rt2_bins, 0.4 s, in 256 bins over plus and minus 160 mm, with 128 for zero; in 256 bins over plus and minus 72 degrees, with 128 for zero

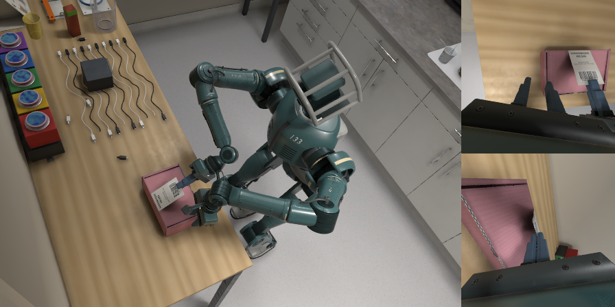R 537 5 136, 86 -1 -51, 51 1 86, 0. L 554 153 177, 25 -13 -96, -24 -97 7, 30. Base. Camera 871 579 1415, -37 -41 -83, -88 45 17

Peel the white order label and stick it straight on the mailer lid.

0 119 128 107 128 128 128 254 128 128 128 128 128 128 186 128 128 128
